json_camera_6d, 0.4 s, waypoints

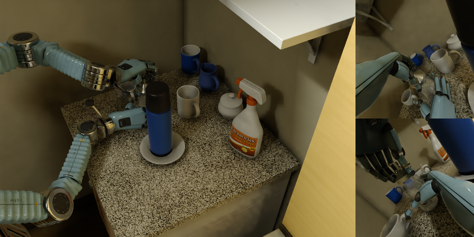R -119 -70 1346, 9 -57 82, 99 0 -11, 96, tips 16 32 127, 25 146 127, 7 145 127, -12 147 123, -27 149 106. L -114 -109 1274, 9 62 78, -56 68 -48, 54, tips 16 -56 128, 25 -126 127, 6 -127 127, -12 -120 122, -28 -123 106. Camera 956, -1 -71 -70
{"right": {"position": [-0.119, -0.070, 1.346], "rotation": [-0.067, -0.823, -0.564, 0.994, -0.003, -0.114], "gripper": 0.096, "thumb": [0.016, 0.032, 0.127], "index": [0.025, 0.146, 0.127], "middle": [0.007, 0.145, 0.127], "ring": [-0.012, 0.147, 0.123], "little": [-0.027, 0.149, 0.106]}, "left": {"position": [-0.114, -0.109, 1.274], "rotation": [0.826, 0.388, -0.409, -0.556, 0.681, -0.476], "gripper": 0.054, "thumb": [0.016, -0.056, 0.128], "index": [0.025, -0.126, 0.127], "middle": [0.006, -0.127, 0.127], "ring": [-0.012, -0.120, 0.122], "little": [-0.028, -0.123, 0.106]}}

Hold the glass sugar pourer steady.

{"right": {"position": [-0.119, -0.070, 1.346], "rotation": [-0.067, -0.823, -0.564, 0.994, -0.002, -0.114], "gripper": 0.071, "thumb": [0.016, 0.045, 0.128], "index": [0.025, 0.132, 0.127], "middle": [0.007, 0.131, 0.127], "ring": [-0.012, 0.133, 0.123], "little": [-0.028, 0.135, 0.106]}, "left": {"position": [-0.114, -0.109, 1.274], "rotation": [0.826, 0.388, -0.409, -0.556, 0.681, -0.476], "gripper": 0.039, "thumb": [0.018, -0.071, 0.127], "index": [0.023, -0.112, 0.126], "middle": [0.006, -0.119, 0.126], "ring": [-0.012, -0.120, 0.122], "little": [-0.028, -0.123, 0.106]}}
